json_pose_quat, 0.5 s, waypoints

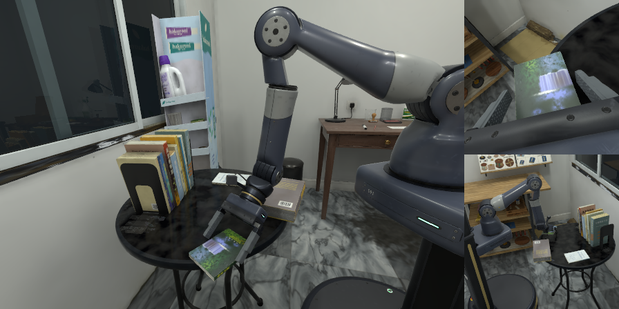R 513 -111 20, 69 38 -61, 48 -88 0, 110. Base. Camera 589 306 390, -24 -92 -31, -96 26 -4
{"arm": {"position": [0.513, -0.111, 0.020], "rotation": [0.110, -0.870, -0.224, -0.425], "gripper": 0.110}, "base": [0.000, 0.000, 0.000]}

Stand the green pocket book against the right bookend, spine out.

{"arm": {"position": [0.506, -0.102, 0.051], "rotation": [0.006, -0.859, -0.182, -0.479], "gripper": 0.070}}
